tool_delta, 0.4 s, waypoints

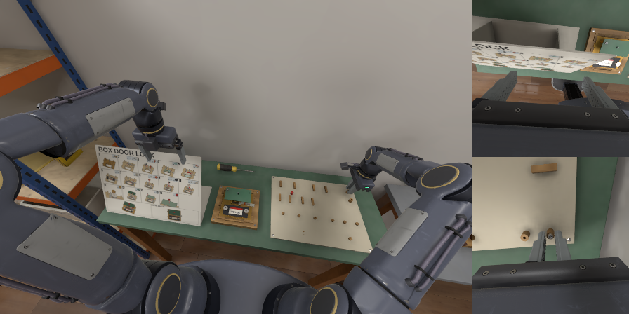R 520 693 426, 0 100 0, 15 0 99, 15. L -234 438 390, 0 100 0, 99 0 -14, 110. Base. Camera 1590, 0 74 67, 100 0 0

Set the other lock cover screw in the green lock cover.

R500500500500500500485 L500500500500500500500 B500500500
